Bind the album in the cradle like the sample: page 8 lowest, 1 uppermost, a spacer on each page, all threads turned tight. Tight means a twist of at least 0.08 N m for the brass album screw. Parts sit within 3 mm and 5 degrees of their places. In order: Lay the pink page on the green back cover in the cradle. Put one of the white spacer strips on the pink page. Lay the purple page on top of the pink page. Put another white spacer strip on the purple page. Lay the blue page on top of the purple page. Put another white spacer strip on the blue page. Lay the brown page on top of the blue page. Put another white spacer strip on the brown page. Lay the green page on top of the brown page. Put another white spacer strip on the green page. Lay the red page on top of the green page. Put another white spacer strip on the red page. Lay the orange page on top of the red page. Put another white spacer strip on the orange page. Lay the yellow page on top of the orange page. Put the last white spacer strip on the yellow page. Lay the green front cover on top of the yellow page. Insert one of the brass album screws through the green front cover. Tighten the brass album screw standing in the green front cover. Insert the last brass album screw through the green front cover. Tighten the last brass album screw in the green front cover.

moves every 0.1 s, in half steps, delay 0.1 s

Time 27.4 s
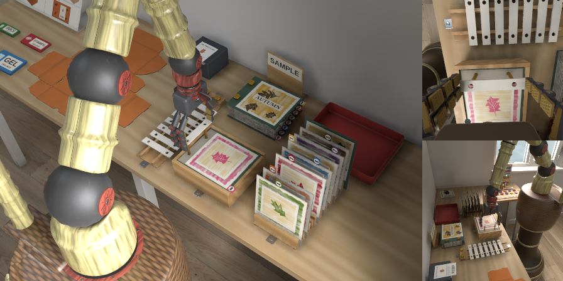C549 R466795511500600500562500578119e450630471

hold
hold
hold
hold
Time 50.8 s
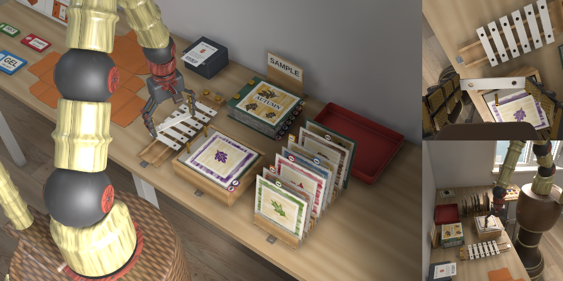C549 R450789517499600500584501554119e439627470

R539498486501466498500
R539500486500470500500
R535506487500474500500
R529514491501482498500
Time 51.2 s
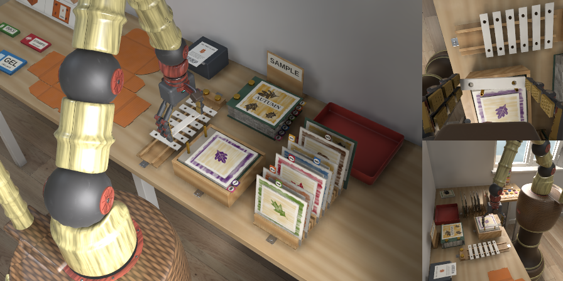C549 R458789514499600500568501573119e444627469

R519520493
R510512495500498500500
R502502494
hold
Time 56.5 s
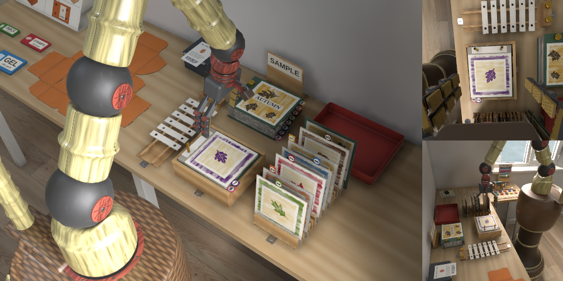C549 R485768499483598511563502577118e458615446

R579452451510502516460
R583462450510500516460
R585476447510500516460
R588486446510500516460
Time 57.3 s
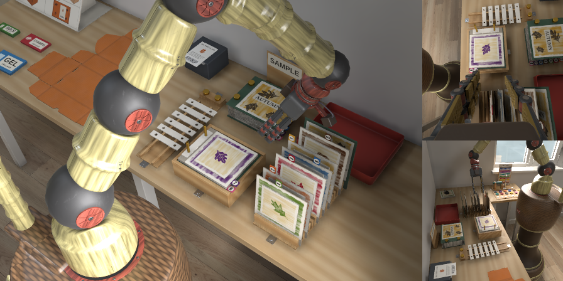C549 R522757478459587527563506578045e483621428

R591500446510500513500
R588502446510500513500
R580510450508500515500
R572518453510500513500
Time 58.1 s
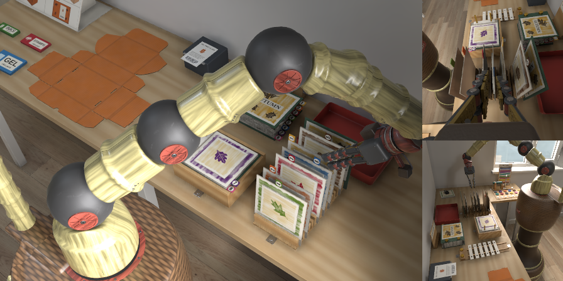C549 R556766457442572538562509578014e514648415

R518532482
R502508494
hold
R494496500501500498500
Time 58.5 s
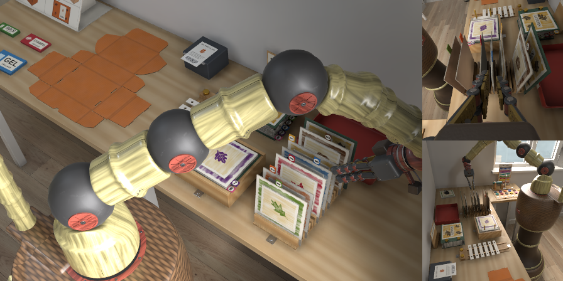C549 R561772454440570539562509578014e520658413

hold
R498498499
hold
hold
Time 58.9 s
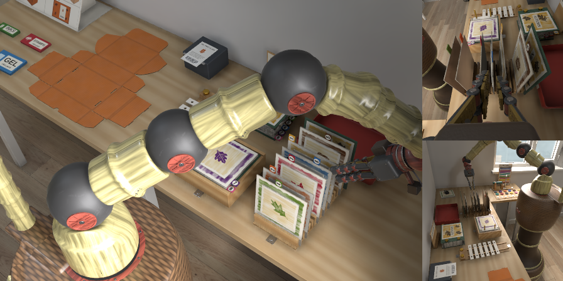C549 R561772454441570539562508578014e520658412

R494494500
R493494502
hold
hold
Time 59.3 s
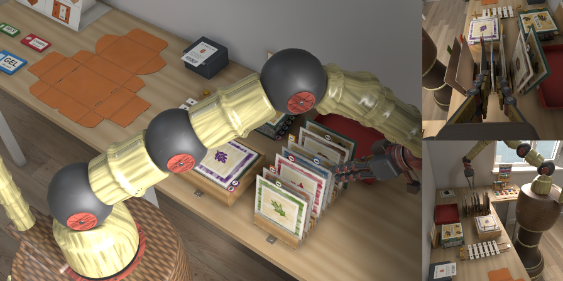C549 R560772454441570539562508578014e520658413

hold
R482512508
R470530516
R463538521497502500500
R469532521
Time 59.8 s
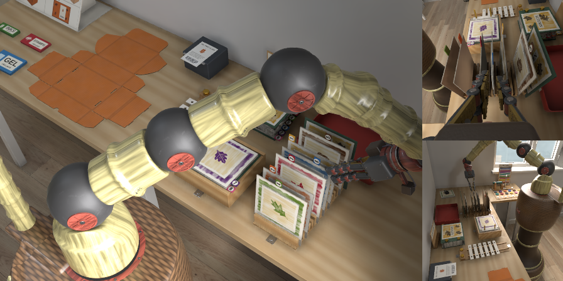C549 R557776456440570539562509578014e520658414

R480516511500500500500
R492502503
R497496497
R497496497500500500486
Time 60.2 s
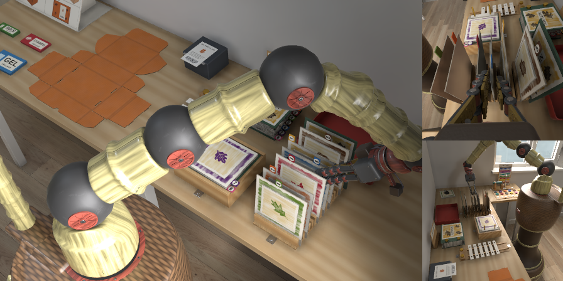C549 R553780459440570539562509578014e520659416

hold
hold
hold
hold
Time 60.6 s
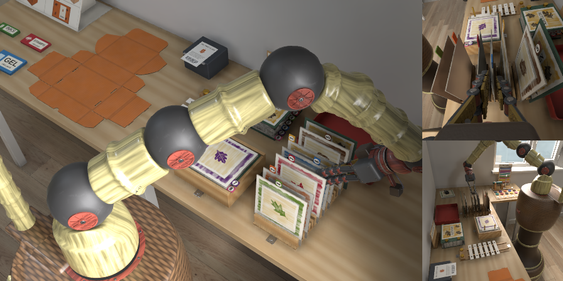C549 R553780458440570539562510578012e520659416

hold
hold
hold
hold
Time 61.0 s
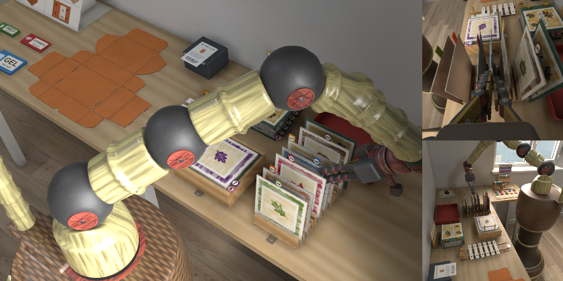C549 R553780458440570539562509578001e520659416

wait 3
R499476502
R499454504
R495428509505502507500
R488414514511502512500
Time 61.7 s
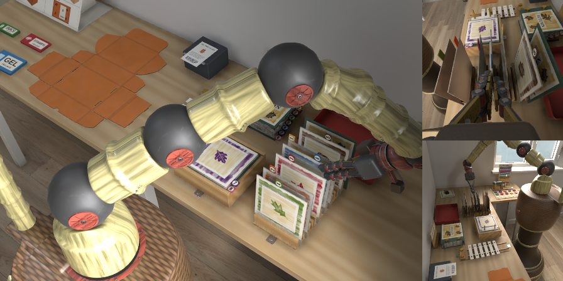C549 R554776459441570539562509578001e518656416

R488402516513502516500
R486398520513502519500
R487396521514500517500
R487394521516500519500
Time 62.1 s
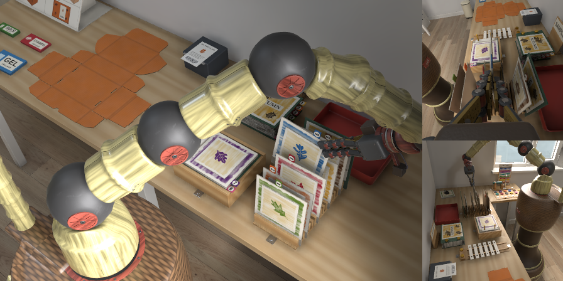C549 R551756463435560545563510577001e515650415

R487392521516502519500
R484396518513502519500
R481412513510504519500
R475432510507508519500
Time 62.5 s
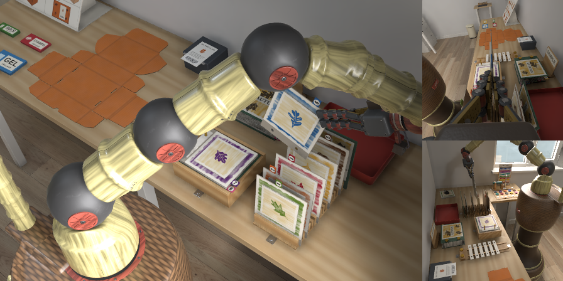C549 R549734467428547551562510578001e512645414

R462456504503514524500
R448474500497518529500
R441488495494520529500
R441494495492520528500
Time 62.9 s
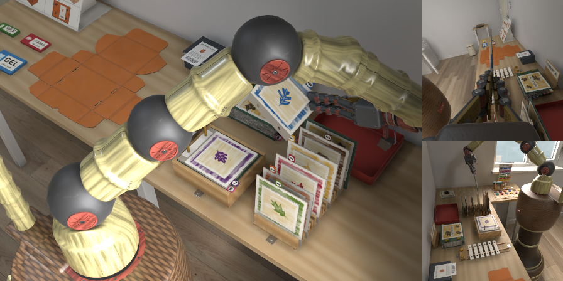C549 R542724468427533559567520572001e508640411

R443498493491520529500
R443500493489518528500
R443502493491520526500
R440502493491520529500
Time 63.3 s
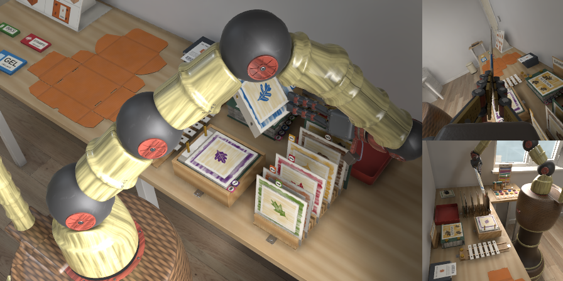C549 R530724467431522569571539559001e504635408

R440506493491520529500
R444510494489520528500
R447518497489520528500
R448524500491520529500
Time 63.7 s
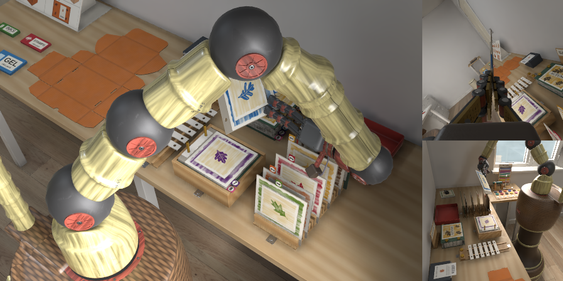C549 R518726466439514578569558544001e501631405

R452530501491520529500
R455534501489520528500
R456542502491520526500
R456548505491518526500
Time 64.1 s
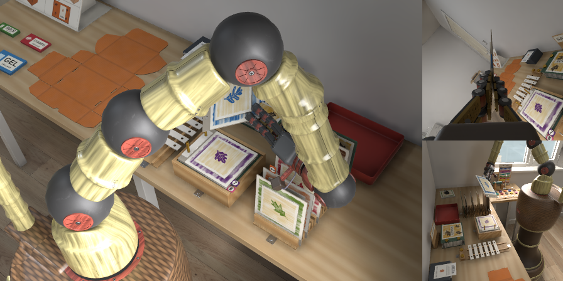C549 R508733466450507586560575529001e502633403

R459554507491518526500
R464560508489518525500
R467566508490518523500
R468572510490518523500
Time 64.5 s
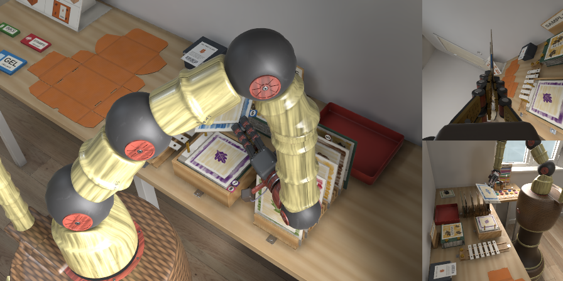C549 R500746468462504592547587516001e508641403

R468580512491520526500
R467586514491520526500
R467588514491520526500
R469586515489520525500
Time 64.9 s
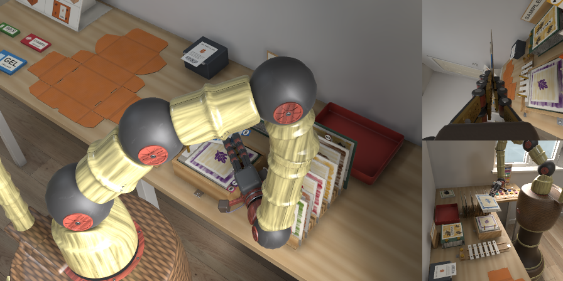C549 R493764471474504597530595504001e517658405

R471582512489520525500
R474576509490518521500
R482562506494510513500
R490544502498504506500
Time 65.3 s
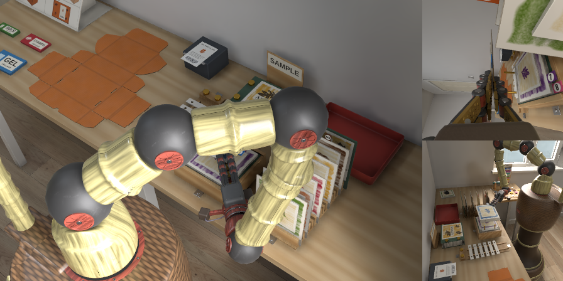C549 R488782474488507599512599495001e523678409

R497522500
Re529512509
Re525504511
Re528504508
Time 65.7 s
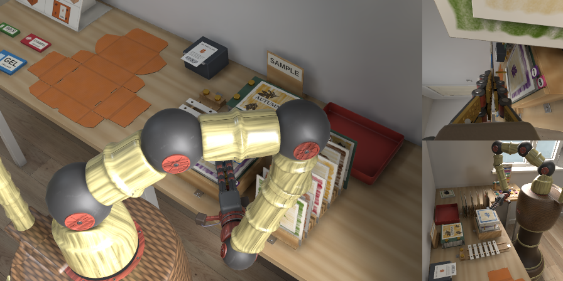C549 R487789474489508599509599493001e524685410

R497496500500500500500
hold
hold
R498500499
R498502499
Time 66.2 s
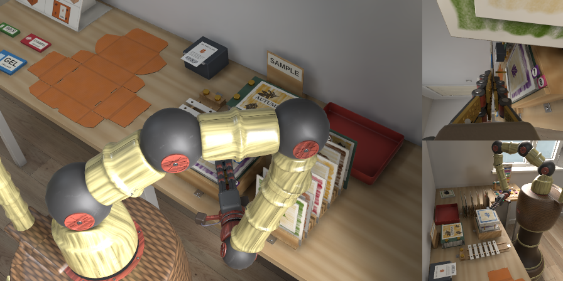C549 R487789474489508599509599493001e524684410

R498504499
R497506500
R497510500
R497512500
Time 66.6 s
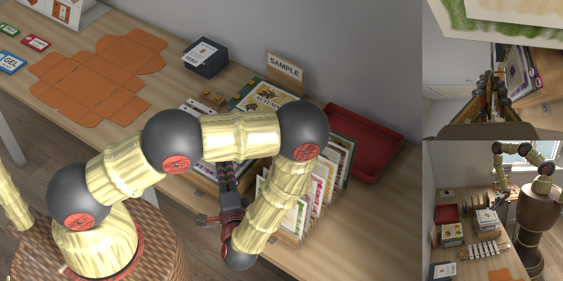C549 R487790474489508599509599493001e525686410

hold
hold
hold
R496516499
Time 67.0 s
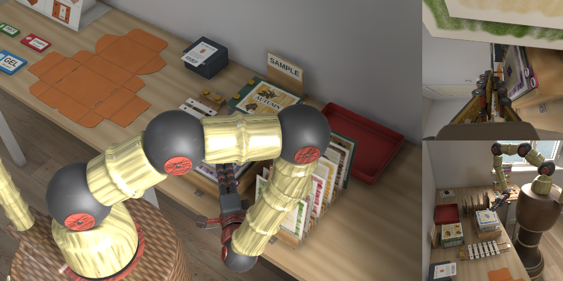C549 R487792474489508599509599493001e525688410

R496534499
R497540500
R497536500500500500510
R497520500498500499503
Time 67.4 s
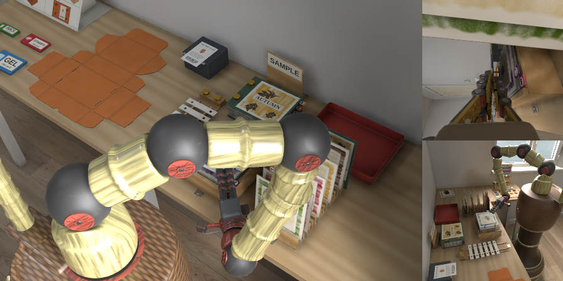C549 R487798474489507599509599494001e526695410

hold
hold
R496498499
hold
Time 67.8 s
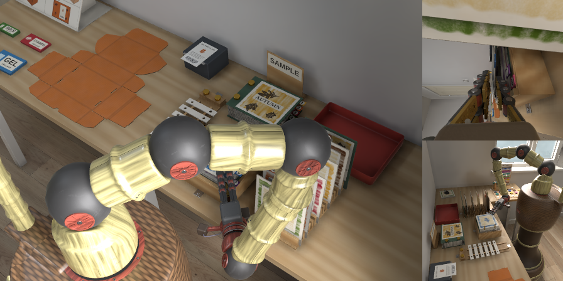C549 R487801474489508599509599493014e526698410

R498498499
hold
hold
hold
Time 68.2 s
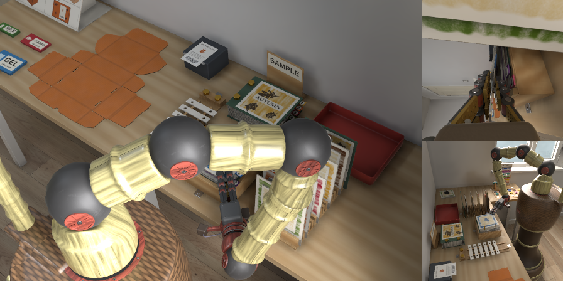C549 R487802474489508599509599493008e526698410

hold
R503496487
R509496474
R515496461
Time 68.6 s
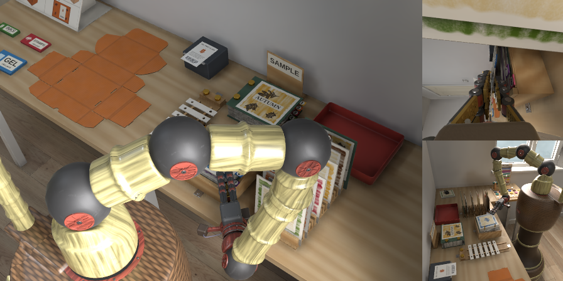C549 R488802473489508599509599493008e526697409

R516498453
R512496449
R506488453497498500500
R495458478487494494500
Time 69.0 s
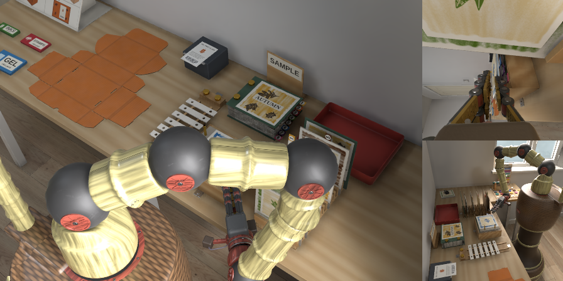C549 R491801463489508599509599493008e527697395

R488426505476490488500
R480412523471486485500
R477418527471486485500
R473428532471486485500
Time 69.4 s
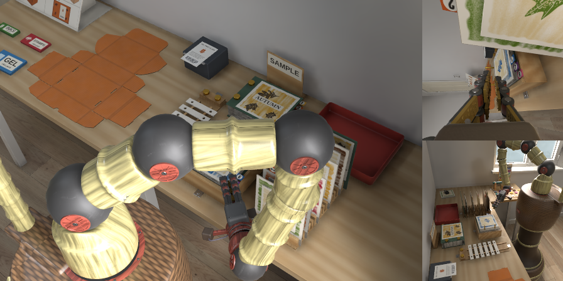C549 R489789462485524596517596479008e521671397

R467440538472486484540
R460456550472486484540
R451468560471486485540
R446478569471486485540
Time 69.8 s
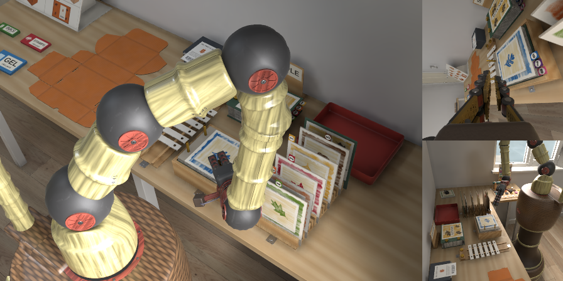C549 R482776471480547586531586460008e503641413

R443484572471488485540
R443490570471488485540
R444492568472486484540
R444498568472486484540
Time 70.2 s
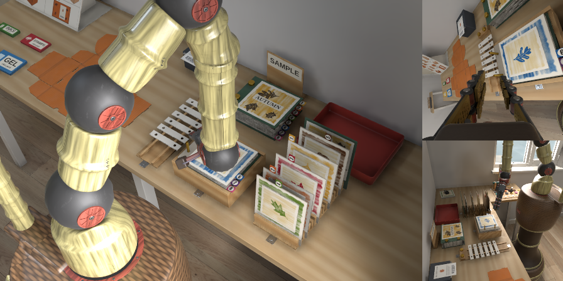C549 R471774487478568571544571445033e477623432

R446502569471488485540e400474552
R444508568471488485540e413486552
R446512569473486485540e428496557
R450516565473486485540
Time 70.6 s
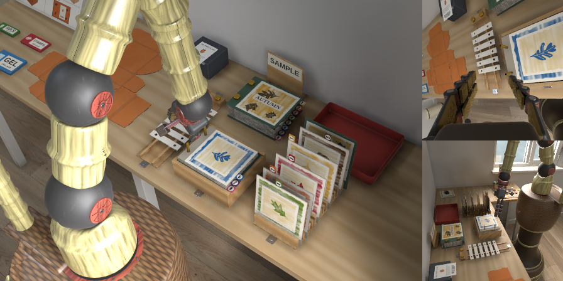C549 R458775502481584551557552436069e455617444

R454520560474488488540
R461518548479492490540
R472514536485494493536
R477510527488494492500
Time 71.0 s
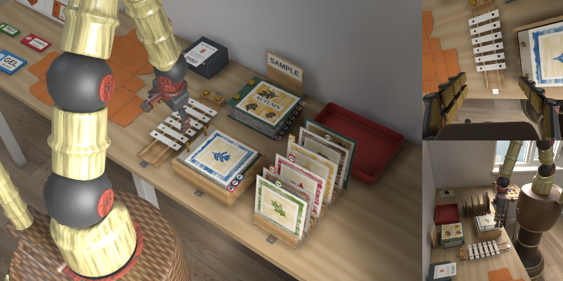C549 R448780516486594532567532433105e444618457

R478510526490494494500
R477516527487494494500
R475526529485494493500
R475534529485494493500
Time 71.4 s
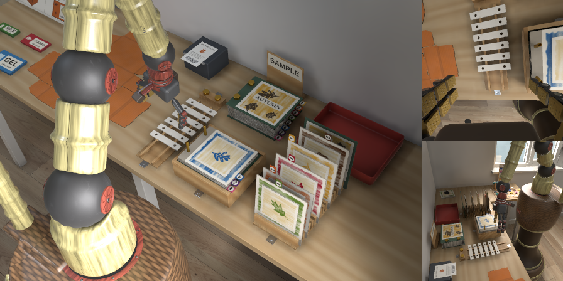C549 R443783522490597521572522434132e438622464

R479546524485494493500
R484556518485494493500
R491568508487494494500
R497576500490496494500
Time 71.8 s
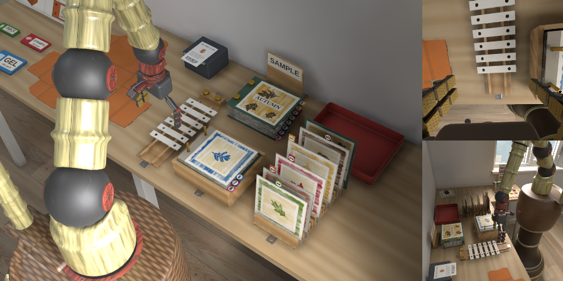C549 R438794529495600509576509435132e434632476

R500580494491496495500
R501578493494496495500
R502550494497498497500
R501516496
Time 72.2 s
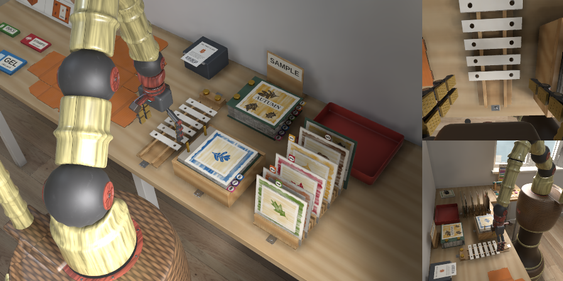C549 R438812529499600500578501437132e433646488

hold
hold
R500496497
hold
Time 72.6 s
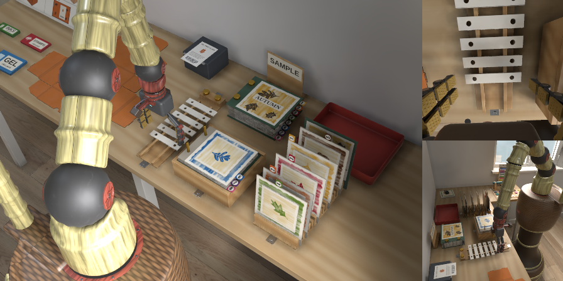C549 R438814528499600500578501438132e433648489

R501498498
R504498498
hold
hold
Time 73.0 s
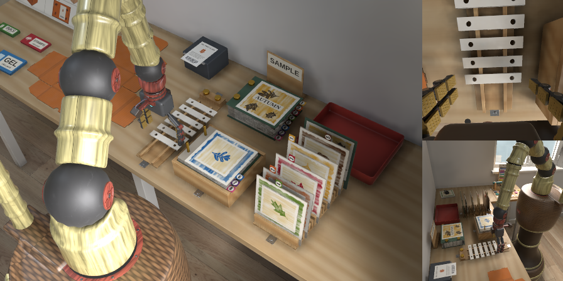C549 R438814529499600500578501438132e433648489

hold
R500510497
R500524497500498497500
R501530498
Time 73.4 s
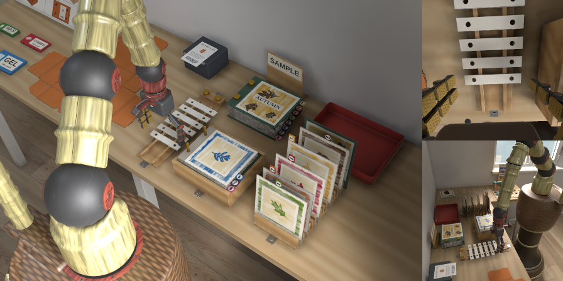C549 R439815529499600500578501437132e433649490

R501526498
R500514497
hold
hold
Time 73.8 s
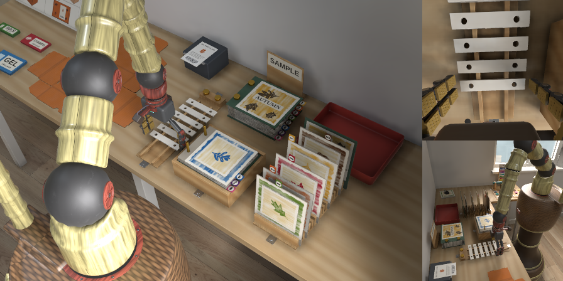C549 R439821529501600500579499438132e433654492

R501496496500500500480
hold
hold
hold
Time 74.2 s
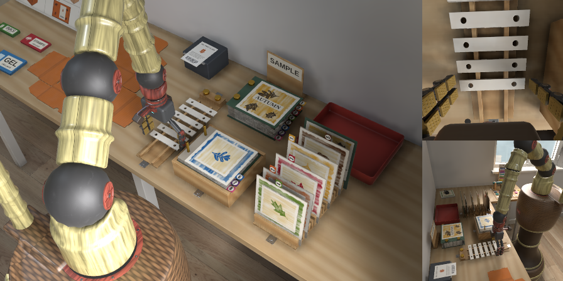C549 R439821529501600500579499438132e433654492

hold
hold
hold
hold
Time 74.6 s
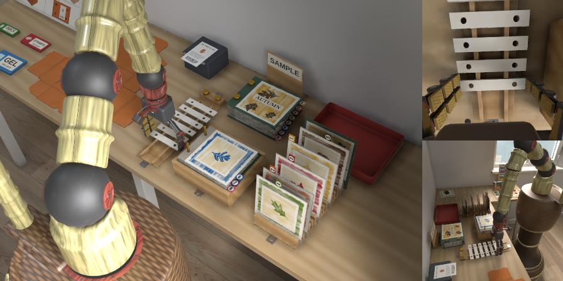C549 R439821529501600500579499438119e433654492

hold
R500498497500500500490
hold
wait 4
R501482498
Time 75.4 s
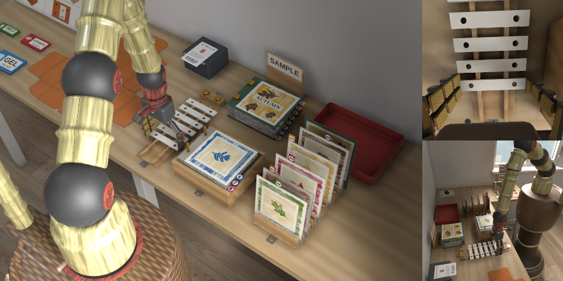C549 R439821529501600500579499438119e433654492

R501466498500496500500
R503456497500486500500
R505456494500476500500
R508458494500470500500
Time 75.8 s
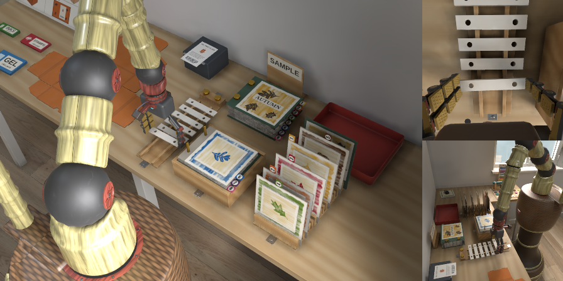C549 R439816529501600500581499442119e433650490

R507460495500468500500
R507460495500466500500
R508458494500464500500
R508458494500464500500
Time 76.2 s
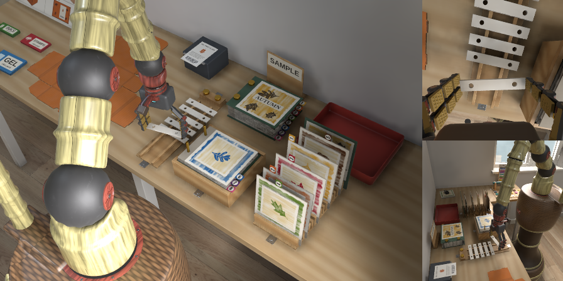C549 R440808528500600500593500464119e433643485

R508458494500464500500
R509458492500464500500
R511460491498462499500
R512464489498462499500
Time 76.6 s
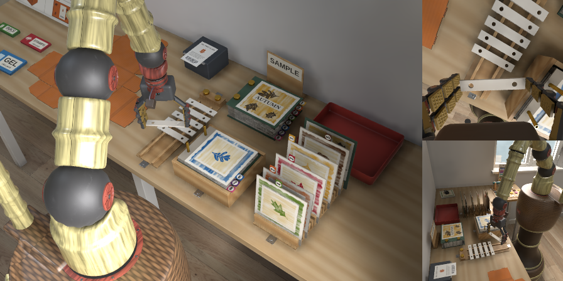C549 R442799527500600501600500491119e434636480

R513468490500464500500
R518472489500466500500
R517474486500466500500
R519478484500466500500
